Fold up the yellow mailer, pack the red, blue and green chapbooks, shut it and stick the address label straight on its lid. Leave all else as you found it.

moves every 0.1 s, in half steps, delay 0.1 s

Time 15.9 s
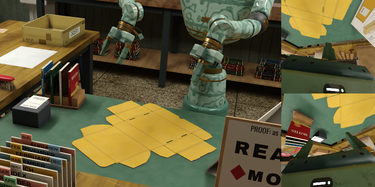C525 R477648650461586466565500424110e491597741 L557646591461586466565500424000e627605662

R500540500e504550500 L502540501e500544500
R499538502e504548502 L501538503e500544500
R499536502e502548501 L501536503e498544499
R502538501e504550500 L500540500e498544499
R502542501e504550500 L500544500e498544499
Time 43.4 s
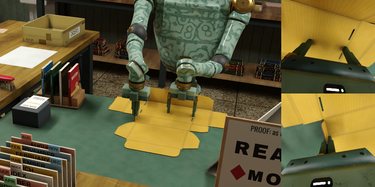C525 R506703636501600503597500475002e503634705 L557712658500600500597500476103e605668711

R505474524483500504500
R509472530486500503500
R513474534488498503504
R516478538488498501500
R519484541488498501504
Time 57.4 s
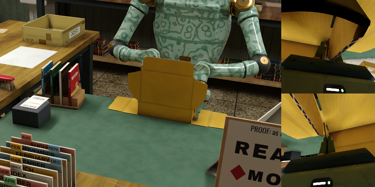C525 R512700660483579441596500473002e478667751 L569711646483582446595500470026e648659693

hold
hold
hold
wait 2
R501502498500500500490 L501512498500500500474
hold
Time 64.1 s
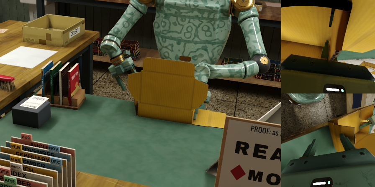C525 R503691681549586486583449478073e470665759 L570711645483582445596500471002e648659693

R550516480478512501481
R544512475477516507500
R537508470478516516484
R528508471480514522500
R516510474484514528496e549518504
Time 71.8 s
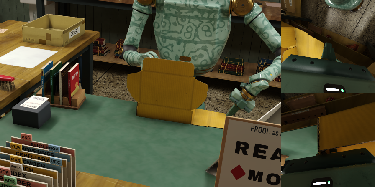C525 R513709668489586451597499477009e494677762 L611717663452587512585550481000e682651711

L483470504
L488452503
L486450503
L476444494
L464440487
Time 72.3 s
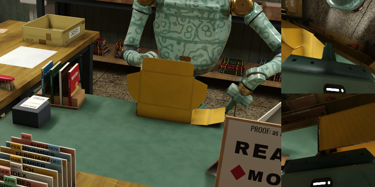C525 R513709668488586451597500476009e494677762 L607708664452587511585549481000e683650710

L454442480
L445448476501500503522
L442454483
L444460493500498500538e464508471
L447476501
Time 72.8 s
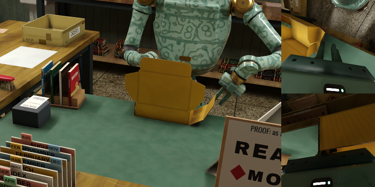C525 R512709668486586452596500474009e494677762 L596694659452587511585550481036e677648701

L449492506499500502523
L448502510496498505500
L443510510492494508500
L443516510487490510500
L445516506480488511480
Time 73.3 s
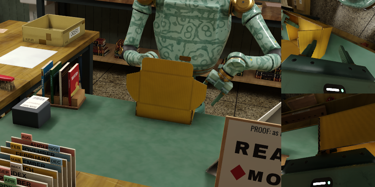C525 R513709668488586451597500477009e494677762 L581694661448585507583552482073e669653698

L450510500475484507500
L454504491472482499475
L465508485472484490500
L474510484472488484497
L483512484475490478500
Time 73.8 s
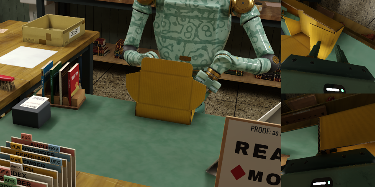C525 R512709668488586451597500475009e494677762 L570696660450584480586547481044e662661703

L491516485475490476497
L496520485476492474500
L500524485477494473500
L500528485481496470500
L501536487483498469500
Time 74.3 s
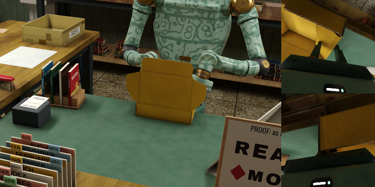C525 R513709668488586451597500476009e494677762 L568701657471586459595522479042e652665702

L500540489487498470500
L501540492492500474497
L502534496496500485500
L501526498
L502516501499500497500
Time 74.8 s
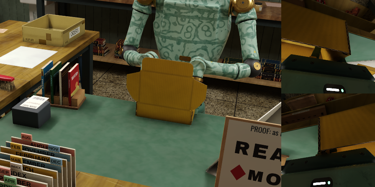C525 R513709668489586451597499476009e494677762 L567710655488586451598501478039e643668703

hold
hold
hold
hold
L505498498500500500490
L511494496500500500479
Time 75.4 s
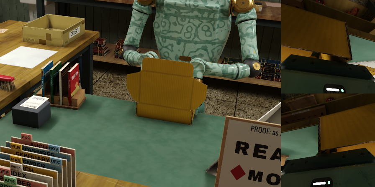C525 R513709668489586451597500477009e494677762 L568711655489586451598500478038e642668703

L513496495
L512498497498500499490
L511498496496498498490
L508500497497498497492
L503500497497500497494
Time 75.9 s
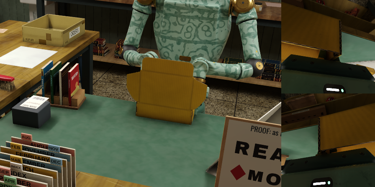C525 R513709668489586451597500477009e494677762 L570710654488587451598501478010e645667703

L502500496498498499495
L502500496498498499500
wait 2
L501508498498498499509
L501516498
L501522498
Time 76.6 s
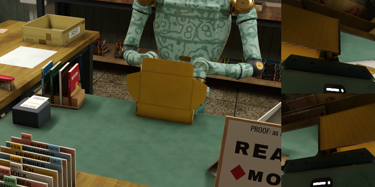C525 R513709668489586451597500477009e494677762 L570710654488586451597500477009e645667703

L503526499500498500509
L503526499
L503524499498498499500
hold
hold
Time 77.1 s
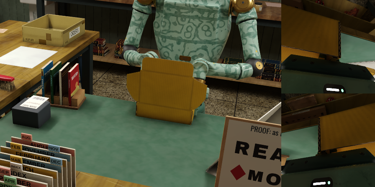C525 R513709669488586451597500476009e494676762 L570711654488587452597500477010e645667703

R501504498499498502513 L501510498498500499490
R499498497499498502516 L498502499498504499500
R497486492503498499500 L498500499
R491472485505500498506 L498498499
R491454485512502497500
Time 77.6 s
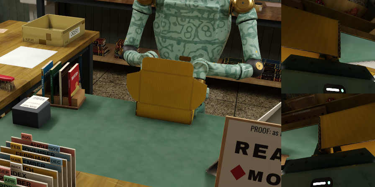C525 R512708668489587452597500477025e494677761 L570711654488587452597500476009e645668703

R491446492519502495500e518490449
R495462496515500496500e482482455
Re443474471
Re425466478 L499500502
R499500502e423460477
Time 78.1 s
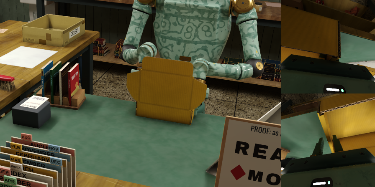C525 R511699666491592462597500476031e491673751 L570711654488587451597500476009e645667703

R502500501500500500500e426454474
Re433450473
Re438446471
R498488504508500497503e455450469
R496468505518500495500e478462464
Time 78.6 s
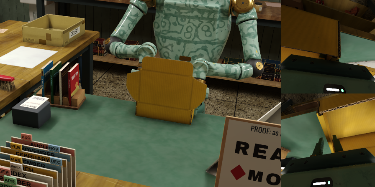C525 R511699666490592462597500476031e473661744 L570711654488587451597500476009e645667703

R495452507526500492500
R488446508527500492500
R483450508525500493500
R482458505519500495500
R487472505512500497500
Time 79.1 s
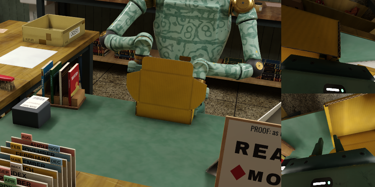C525 R508687668496598483597500476034e467649733 L570711654488587451597500476009e645667703

hold
hold
hold
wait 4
B501498500
B505493500
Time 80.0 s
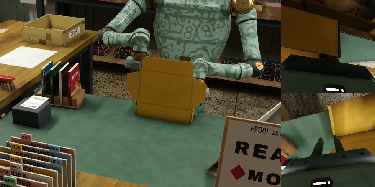C525 R506685668497599486597500476034e467648733 L570711654488587452597500476009e645667703

R499500502 B511487500
B516480500
B520474500
B523470500
B525468500
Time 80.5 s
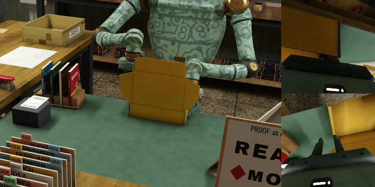C525 R497685664497599486597500476034e457648729 L561711650488587452597500476009e636667699

B525468500
B524470500
B522472500
B519476500
B515482500
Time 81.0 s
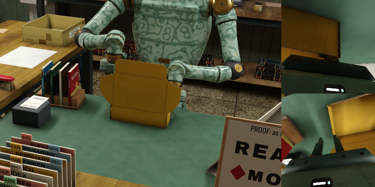C525 R478685656497599486597500476034e438648721 L541711642488587452597500476009e616667691

B509489500
hold
hold
hold
L500500500498500499500
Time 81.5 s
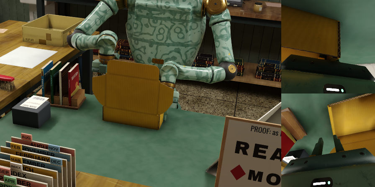C525 R471685653497599486597500476034e431648718 L535711639488587452597500476009e610667688

hold
hold
R499496502 L501498498
R490482502503500499500 L506500487500502500500
R479466504505500498500 L511500474
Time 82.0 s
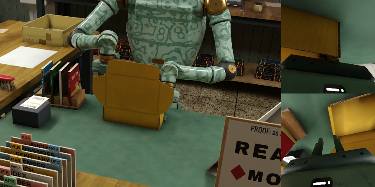C525 R471684654497599486597500476034e431647718 L535711639488587451597500476009e610667688

R466448509509500500500 L512498468498502499500
R457436518512498499500 L511498470498502499500
R459432539512496497500 L508498482
R467436560510496498497
R475444577510494498500
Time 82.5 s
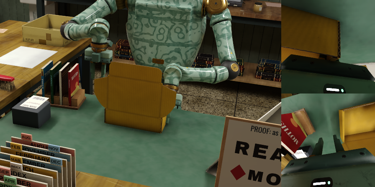C525 R462669660499600495597500478033e419632720 L538711632487587452596500474009e612665685

R475454583510494498500e452458549
R455466572507494499500e457470560
R436476557e459476569
R422486538e467480566
R420492524e474486559
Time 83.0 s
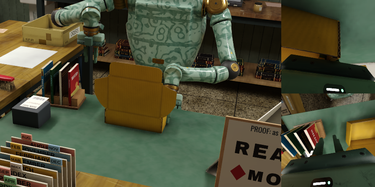C525 R452660676500600499598500482031e410625732 L538711632487587452597500474009e612665685

R433496512e484492541
R453498503
R474500500
hold
hold
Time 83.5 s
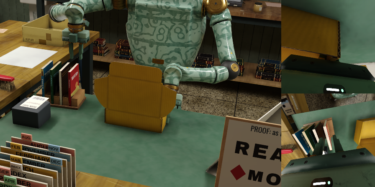C525 R437659679500600500598500482031e406623742 L538711632487587452597500474009e612665685

hold
hold
hold
L503500499
hold
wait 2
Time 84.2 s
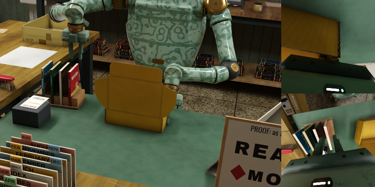C525 R437659679500600500598500482031e406623742 L538711632487587452597500474009e612665685

R493510486
R488524473500498500500
R488544473
R491556481
R495554491e515540500 L500498500
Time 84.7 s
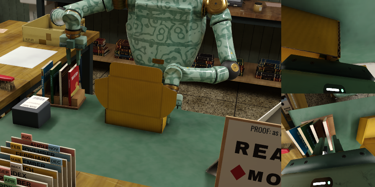C525 R434666674500600500598500483031e407627740 L538711632487587452597500474009e612665685

R501544498e513534506
R500524500
hold
hold
R502498501500500500469
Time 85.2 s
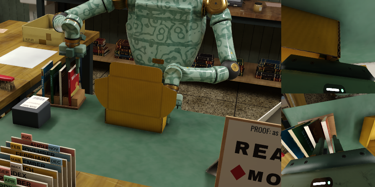C525 R434673674500600500598500483031e410633741 L538711632487587452597500474009e612665685

hold
hold
R499500502
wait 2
R499478502
R502456501
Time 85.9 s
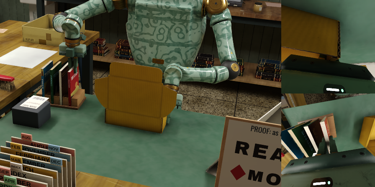C525 R434673674500600500598500483010e410633741 L538711632487587452597500474009e612665685

R509432500
R520420498499502497500
R538426488497506488500
R549444478495508481500
R538466462493508475500e513506471
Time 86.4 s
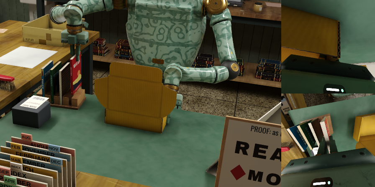C525 R438657673504600499598496481010e407623737 L538711632487587452597500474009e612665685

R522480451493506471500e518522475
R514492447493506466500e519528478
R513498449492506468500e519530482
R526506457489504469500
R539510460489504469500
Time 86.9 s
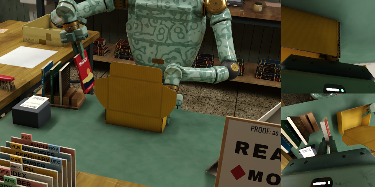C525 R445652660530595493592469476010e412627730 L538711632487587452597500474009e612665685

R554518471491502470500
R564522478491500470500
R572526481492500474500e535556494
R576528481494500478500
R585528480496500485500
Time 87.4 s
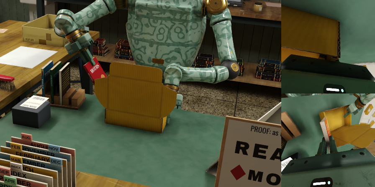C525 R460657652555582485579443478010e419640727 L538711632487587452597500474009e612665685

R591526476498500490500
R594528475e552538470
R591534476499500497500e559538471
R590542478e561536476
R586546479e560532478
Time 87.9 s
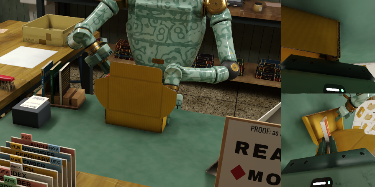C525 R484666646561577483574436479010e432650720 L538711632487587452597500474009e612665685

R581548479e561532481
R572544481
R557538484
R542530488
R533526490
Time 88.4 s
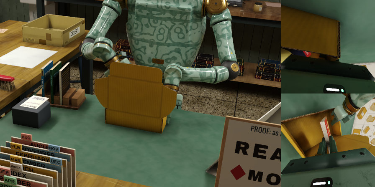C525 R504677640562577483574436479010e447657715 L538711632487587452597500474009e612665685

R527524492
R515514496
hold
R499502502500500500500
hold
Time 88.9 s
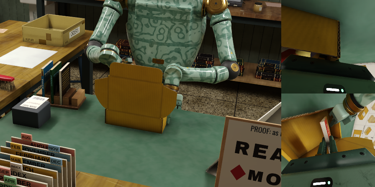C525 R510682638562577483574436480010e452659714 L538711632487587452597500474009e612665685

hold
R504496500
R507494499500500500523
R514488497500500500500
R517484496500500500540
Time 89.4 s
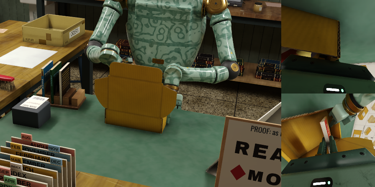C525 R510682638562577483574436480015e453659713 L538711632487587452597500474009e612665685

R515486496500500500526
R510494498499500502530
R495516502502500505500
R482538507502500510507
R474556510504500515500
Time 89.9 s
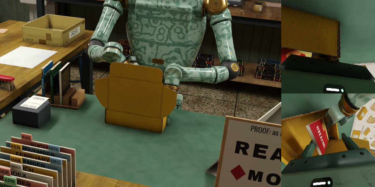C525 R513681637561578483575437479086e454658712 L538711632487587452597500474009e612665685

R474564510506500520500
R477566507508500527500e514504497
R483560504508500532500
R489556504509500534500
R492550503509500534508
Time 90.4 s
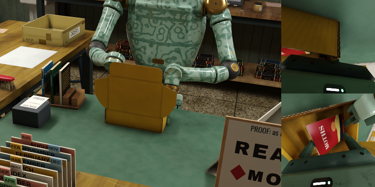C525 R506698639543590488586456476093e456659712 L538711632487587452597500474009e612665685

R492544503509500534500
R492530503509500534500
R489490506508500527500
R486446507505500519494
R486414507501500512500
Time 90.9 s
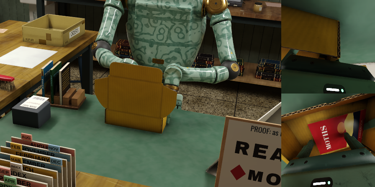C525 R504706640514599496595485474101e462656706 L538711632487587452597500474009e612665685

R483402508503500508482
R462404512503500508500
R440418517503500508487
R421434522503500508500
R411444524504500506488
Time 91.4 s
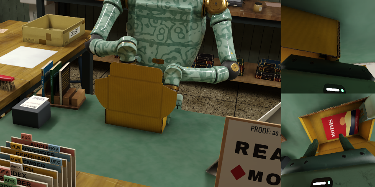C525 R495683643505600498596495473068e453647702 L538711632487587452597500474009e612665685

R406452526505500504500e425466522
R404456530503500503490e424464530
R406460535501498503500
R411460544502498501493
R419464561502496501500
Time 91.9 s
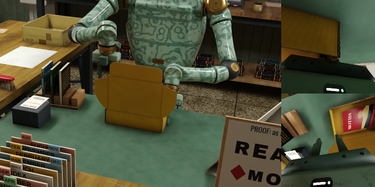C525 R471670650500600499596500474046e432637708 L538711632487587452597500474009e612665685

R429466574502492501494
R435470583503490499500e433476578
R436472586503490499500e440480583
R430478581503492499500e446480588
R419484570503494499500e454480589
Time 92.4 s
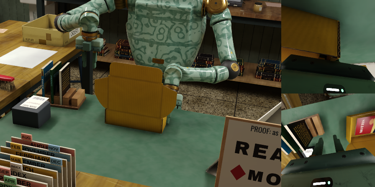C525 R451662668500600499598500480033e414630727 L538711632487587452597500474009e612665685

R408488551e464482582
R401492537500498500497e475486572
R400494524
R403494517
R422496508
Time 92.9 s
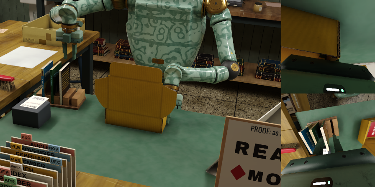C525 R427659681500600499599500483030e405625747 L538711632487587452597500474009e612665685

R446498503
R473500501
R491500500
hold
hold
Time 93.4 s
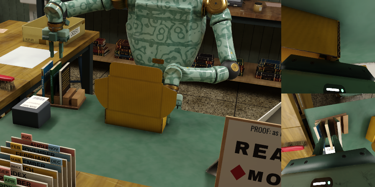C525 R414659682500600500599500483030e404624751 L538711632487587452597500474009e612665685

hold
hold
R500512489500504500500
R499528478500506500500e512528477
R498544480500506500500e516540483
R499552488
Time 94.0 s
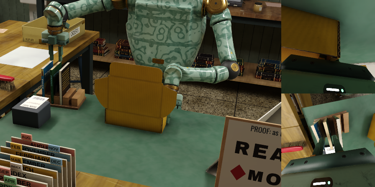C525 R414663679500600500598500480030e406627749 L538711632487587452597500474009e612665685

R500550496
R500540500
R500522500
R500506500
hold
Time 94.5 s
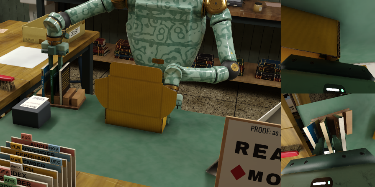C525 R414673677500600500598500479030e409634748 L538711632487587452597500474009e612665685

R501498503500500500470
hold
hold
hold
hold
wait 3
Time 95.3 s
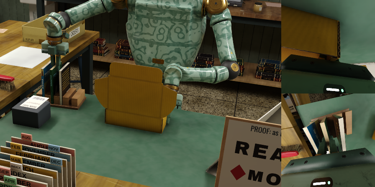C525 R414673677501600500598499480010e409634748 L538711632487587452597500474009e612665685

hold
R497498501
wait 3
R501478507
R503456519
R507442540
